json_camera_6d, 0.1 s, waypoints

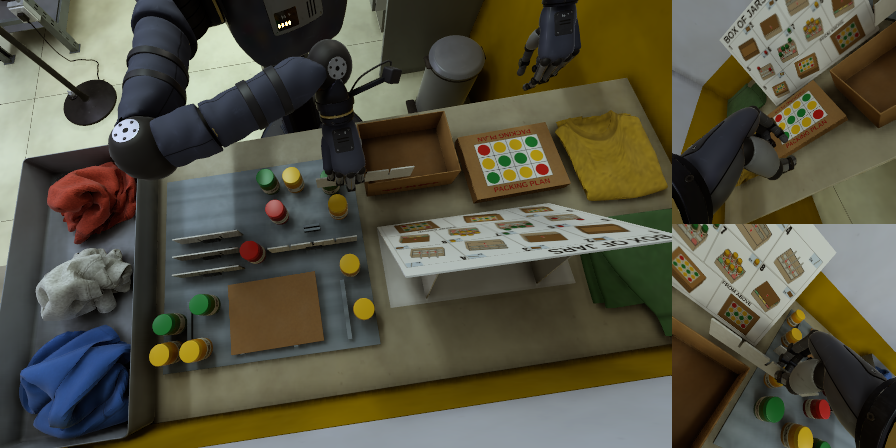R 34 -103 646, 5 28 96, 19 94 -28, 0, tips 16 42 124, 22 55 125, 5 55 123, -10 40 66, -22 39 59. L 415 -321 672, 6 27 96, -16 -95 28, 13, tips 15 -27 124, 15 -66 125, 7 -44 74, -10 -40 66, -22 -39 59. Base. Camera 733, -6 -28 -96
{"right": {"position": [0.034, -0.103, 0.646], "rotation": [0.980, -0.200, 0.004, 0.193, 0.940, -0.282], "gripper": 0.000, "thumb": [0.016, 0.042, 0.124], "index": [0.022, 0.055, 0.125], "middle": [0.005, 0.055, 0.123], "ring": [-0.010, 0.040, 0.066], "little": [-0.022, 0.039, 0.059]}, "left": {"position": [0.415, -0.321, 0.672], "rotation": [-0.986, 0.166, 0.012, -0.156, -0.947, 0.280], "gripper": 0.013, "thumb": [0.015, -0.027, 0.124], "index": [0.015, -0.066, 0.125], "middle": [0.007, -0.044, 0.074], "ring": [-0.010, -0.040, 0.066], "little": [-0.022, -0.039, 0.059]}, "base": [0.000, 0.000, 0.000]}

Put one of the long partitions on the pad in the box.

{"right": {"position": [0.079, -0.132, 0.651], "rotation": [0.989, -0.145, -0.017, 0.134, 0.950, -0.283], "gripper": 0.000, "thumb": [0.017, 0.056, 0.118], "index": [0.021, 0.050, 0.122], "middle": [0.005, 0.049, 0.120], "ring": [-0.010, 0.040, 0.066], "little": [-0.022, 0.039, 0.059]}, "left": {"position": [0.415, -0.321, 0.673], "rotation": [-0.986, 0.164, 0.005, -0.157, -0.947, 0.280], "gripper": 0.013, "thumb": [0.015, -0.027, 0.124], "index": [0.015, -0.066, 0.125], "middle": [0.007, -0.044, 0.074], "ring": [-0.010, -0.041, 0.065], "little": [-0.022, -0.039, 0.059]}, "base": [0.000, 0.000, 0.000]}
